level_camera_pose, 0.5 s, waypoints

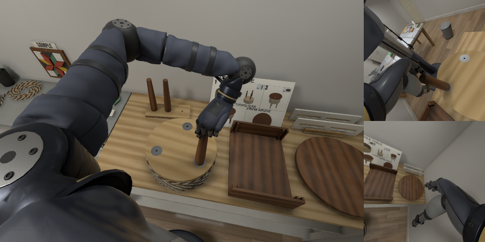R 478 193 54, 0 100 0, 60 0 80, 96, tips 15 -12 123, 21 106 124, 4 106 125, -13 107 122, -28 104 102. L 77 475 328, 0 100 1, 69 -1 73, 15, tips 14 -26 124, 15 -68 126, 6 -44 63, -10 -42 56, -22 -41 51. Base. Head 37 52. Camera 1643, 0 78 62, 100 0 0
R620548264500600500560500580096t500500500i500500500m500500500r500500500l500500500 L519619332500600501569499573015t500500500i500500500m500500500r500500500l500500500 B500500500 E500500

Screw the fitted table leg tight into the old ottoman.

R619548264 L519619332500600501475499597020t501504500i500497500m500501509r500501506l501503505
